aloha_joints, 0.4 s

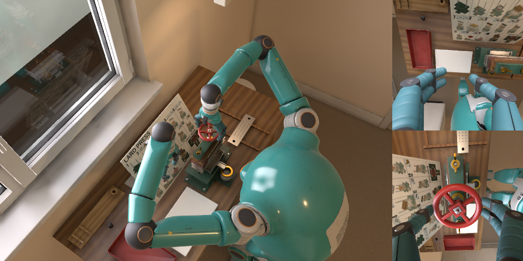R joints 137 59 -83 117 -62 86 85, 381 -66 325, 0 0 -100, -100 -1 0, 86, tips 0 -52 146, 12 51 147, -12 51 147. L joints 123 75 -62 115 -61 106 -15, 398 183 382, -1 0 -100, 2 -100 0, 42, tips 0 30 146, 12 -29 147, -12 -29 147. Torso joints 408. Base. Camera -7 602 1511, 31 -45 -84, -84 -55 -1
[2.150, 1.309, -1.078, 2.004, -1.065, 1.844, -0.267, 0.33, 0.000, 0.030, 0.146, 0.012, -0.029, 0.147, -0.012, -0.029, 0.147, 2.388, 1.036, -1.453, 2.043, -1.077, 1.494, 1.486, 0.68, 0.000, -0.052, 0.146, 0.012, 0.051, 0.147, -0.012, 0.051, 0.147, 0.408, 0.000, 0.000, 0.000]

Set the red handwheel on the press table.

[2.215, 1.091, -1.094, 1.946, -1.068, 1.821, -0.099, 0.33, 0.000, 0.031, 0.146, 0.012, -0.029, 0.147, -0.012, -0.029, 0.147, 2.432, 1.042, -1.414, 1.984, -1.015, 1.565, 1.457, 0.56, 0.000, -0.032, 0.145, 0.012, 0.037, 0.147, -0.012, 0.035, 0.147, 0.408, 0.000, 0.000, 0.000]
